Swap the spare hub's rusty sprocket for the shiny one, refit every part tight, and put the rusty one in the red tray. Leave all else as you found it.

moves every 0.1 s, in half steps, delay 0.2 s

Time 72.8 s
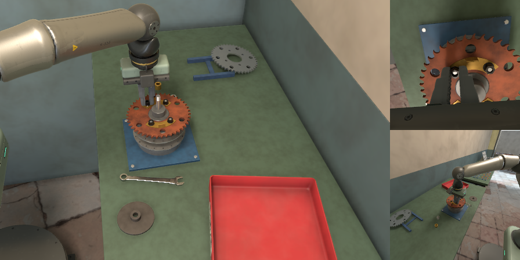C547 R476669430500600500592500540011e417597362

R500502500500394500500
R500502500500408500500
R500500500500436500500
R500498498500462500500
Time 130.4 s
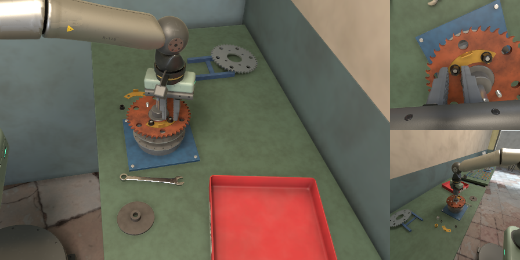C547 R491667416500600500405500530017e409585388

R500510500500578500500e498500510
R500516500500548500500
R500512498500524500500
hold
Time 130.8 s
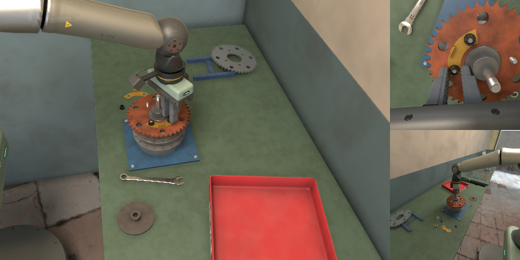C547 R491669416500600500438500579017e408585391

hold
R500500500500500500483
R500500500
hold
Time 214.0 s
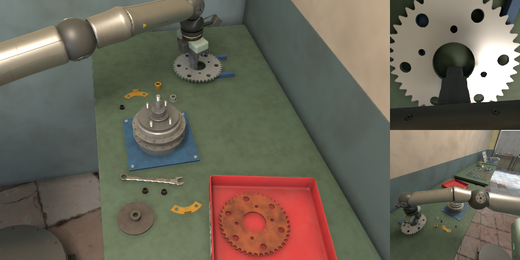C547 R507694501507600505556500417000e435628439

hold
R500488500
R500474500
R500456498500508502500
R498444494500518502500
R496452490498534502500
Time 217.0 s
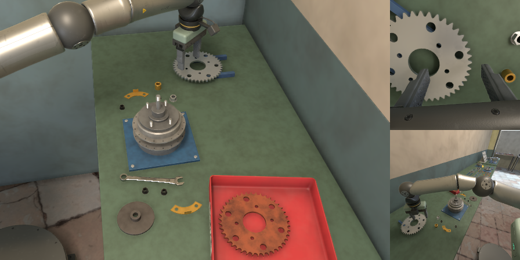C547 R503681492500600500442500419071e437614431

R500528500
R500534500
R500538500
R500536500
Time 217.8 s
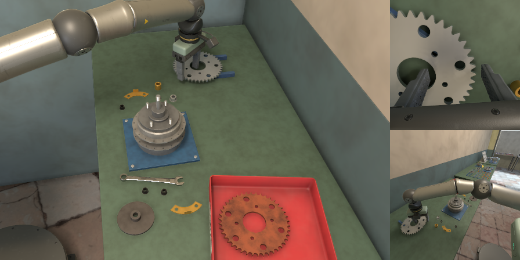C547 R502693492499600500442499419071e438619431

R500500500500500498460
R500500500500500500460
R500500500500500500490
R500498500500500500490
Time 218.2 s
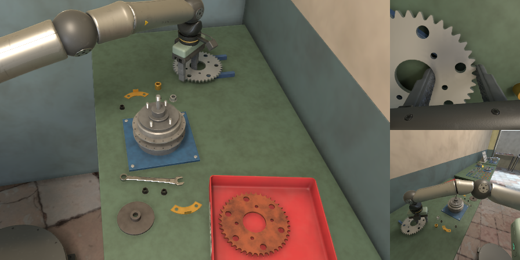C547 R502694492500600500442500419056e438619431

R500490500500500500490
R500476500
R502452502
R502430502
R502416494504498498500
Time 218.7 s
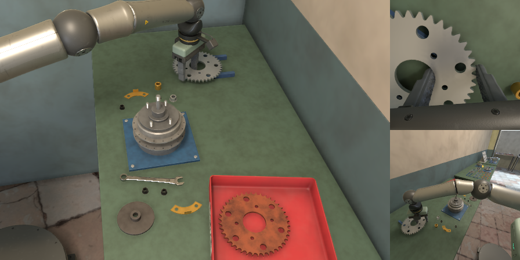C547 R502691492499600498442498419056e437618432

R500416482504496498500
R496420466504492498500e503432446
R489422446502488498500
R485420428502484498500
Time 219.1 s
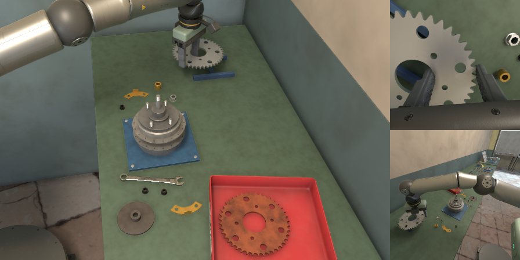C547 R502675489499600499444499417056e437607426

R481420416502482498500
R481424412502480500500
R483434412504480500500
R483452412504480498500e477440410
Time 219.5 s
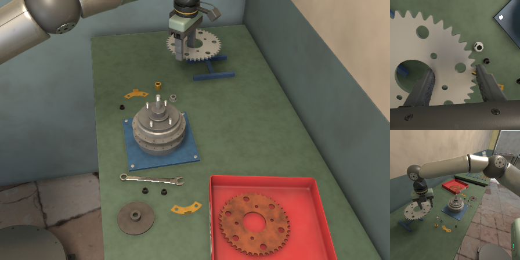C547 R498659473500600499455499411056e434588408

R481468410502480498500
R481482412502480500500
R481492414502482500500
R481496410504482500500
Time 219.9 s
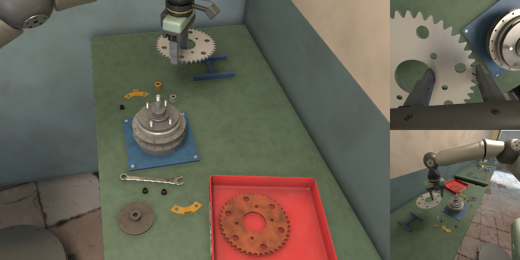C547 R494651454500600499470499404056e429577391

R481494410504480500500e471474424
R481492412502480500500
R481494414502480500500
R481494414504482500500
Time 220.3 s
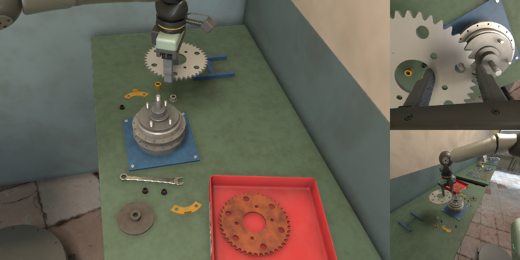C547 R490651434500600499486499401056e422571376

R481494414504482500500
R483496426502484500500e469490448
R487496442502488500500
R494502462502492500500
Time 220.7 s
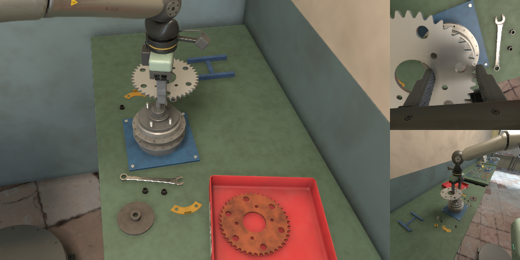C547 R486651415500600499500499400056e415567364

R496504480502496500500
R498502494
R498496498504500500500
R498494500506500500500
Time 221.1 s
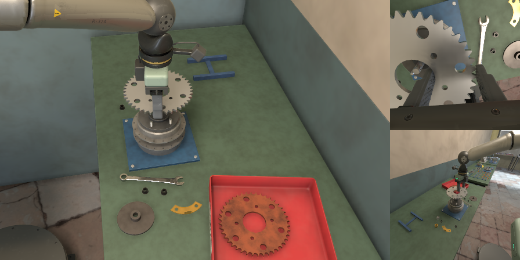C547 R485652408500600498506498400056e413566361

R500494502
R500496502
R500502502
R498512502
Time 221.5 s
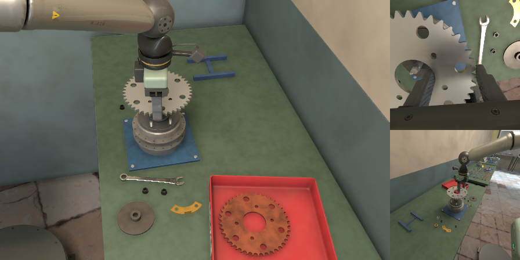C547 R485652408500600499506499400056e412566360

R498526500
R500538500504500500500
R500542502
R500542502
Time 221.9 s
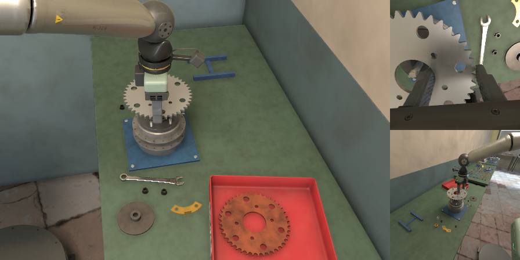C547 R484657407500600499506499400056e414568360

R498536500e516518492
R498526500e514516492
R500514502e508510494
R498506502e506506496
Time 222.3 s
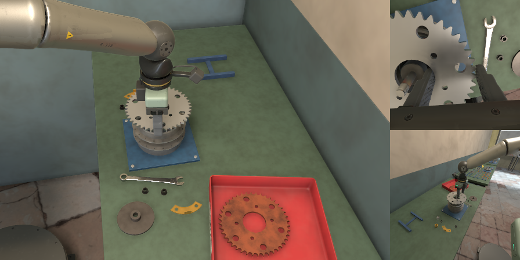C547 R484667408500600499506499400056e418571360

R498500500e502504496
Re502502498
hold
hold
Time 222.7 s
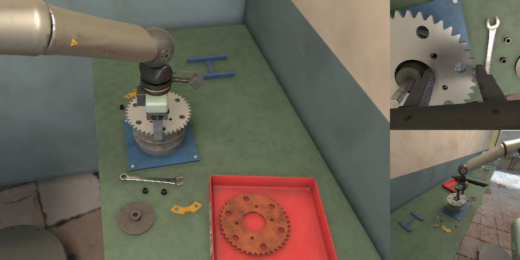C547 R484669408500600500506500400056e418572359

R500502500500500500510
R500502500500500500506
hold
hold
R500494500
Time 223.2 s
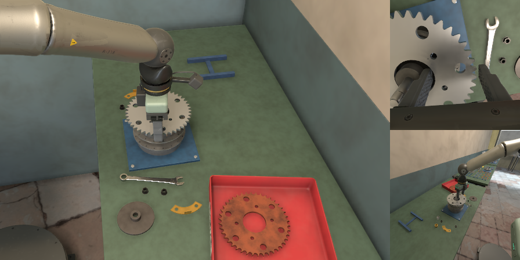C547 R484669408500600500506500400062e418572359

R500486500
R500476500
R500462500
R500460500
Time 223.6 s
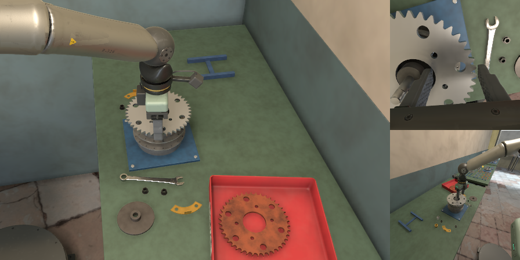C547 R484667408500600500506500400062e417571360

R500470500
R500484500
R500494500
R500498500
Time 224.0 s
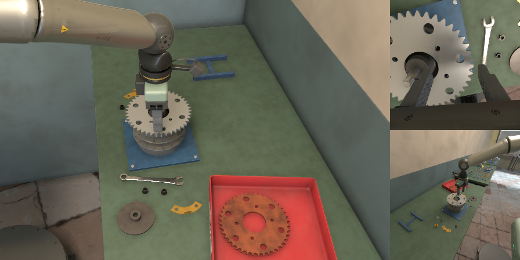C547 R484660408500600500506500400062e415568360

hold
hold
R500500498506500502500
R502500498516500502500e500514466
R504500494530498502500
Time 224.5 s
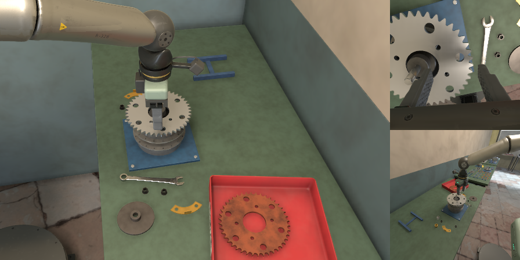C547 R484660408500600501506501400062e415569359

R504500492542496504460
R506498490552494503460
R508494490560494505473e495582394
R508492486562494505500e497600394
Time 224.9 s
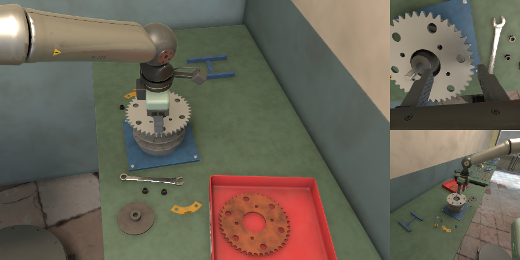C547 R485660407497597526508526404032e413576344

R508492486562494507500e497610406
R506490486562494507500e499616422
R506490484562494509500e501624436
R506490482562494509500e503630450
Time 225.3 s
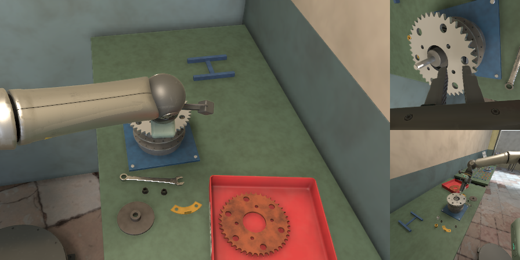C547 R487658404491575566509566426020e413600323

R506494482560494509500e506630466
R506514482560492511500
R506534482558494511500
R504550488548494510500
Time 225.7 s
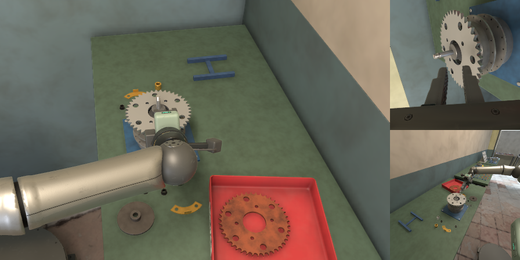C547 R488656399484537592507593464020e414628315

R502552496536496508500
R498538512524498506500
R494520526512498504500
R492506536
